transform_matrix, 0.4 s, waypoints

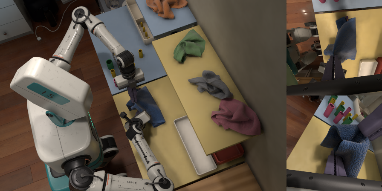R 383 110 28, 32 69 -65, 88 3 47, 2. L 358 110 163, -6 -26 -96, 99 7 -8, 4. Base. Camera 267 -600 1515, 9 46 -88, 93 -35 -9
right matrix: -0.344 0.883 0.321 0.383 0.720 0.029 0.693 0.110 0.602 0.469 -0.646 0.028; gripper: 0.002
left matrix: -0.089 0.994 -0.061 0.358 0.963 0.070 -0.260 0.110 -0.255 -0.082 -0.964 0.163; gripper: 0.004
base: 0.000 0.000 0.000

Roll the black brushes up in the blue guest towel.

right matrix: -0.343 0.883 0.321 0.383 0.721 0.029 0.692 0.110 0.602 0.469 -0.646 0.028; gripper: 0.006
left matrix: -0.107 0.989 -0.103 0.339 0.951 0.071 -0.299 0.109 -0.289 -0.130 -0.949 0.148; gripper: 0.005
